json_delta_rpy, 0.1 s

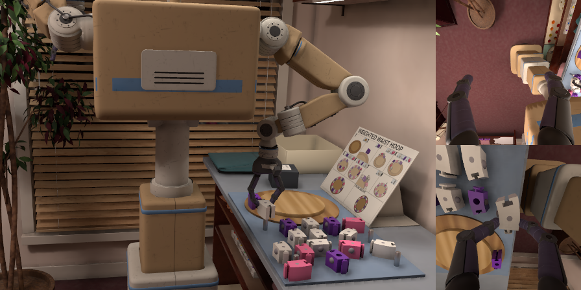R 5 -294 876, 1 0 -100, -2 100 0, 28, tips 0 -22 145, 0 23 146. L 297 280 1289, 0 0 -100, 0 -100 0, 126, tips 0 75 146, 0 -74 147. Base. Camera -1326 162 1390, 95 -21 -23, -21 -98 4

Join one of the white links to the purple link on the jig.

{"right": {"position": {"x": 8.0, "y": -1.2, "z": -0.2}, "rotation": {"roll": 0.1, "pitch": 0.1, "yaw": 0.6}, "grip": 0.11}}
